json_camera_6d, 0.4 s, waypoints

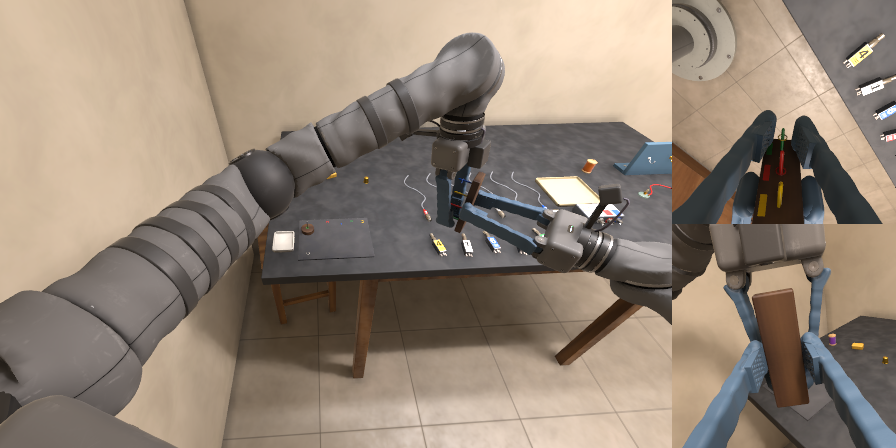R 243 -32 550, -81 -41 41, 58 -56 59, 32. L 215 -17 592, 12 78 61, 66 -52 55, 16. Camera 631, 0 -72 -69
{"right": {"position": [0.243, -0.032, 0.550], "rotation": [0.010, -0.718, -0.696, 0.580, -0.563, 0.589], "gripper": 0.032}, "left": {"position": [0.215, -0.017, 0.592], "rotation": [-0.745, -0.337, 0.576, 0.657, -0.521, 0.545], "gripper": 0.016}}

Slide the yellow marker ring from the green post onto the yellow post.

{"right": {"position": [0.243, -0.032, 0.550], "rotation": [0.011, -0.718, -0.696, 0.580, -0.563, 0.589], "gripper": 0.022}, "left": {"position": [0.215, -0.018, 0.593], "rotation": [-0.745, -0.337, 0.575, 0.657, -0.521, 0.546], "gripper": 0.006}}
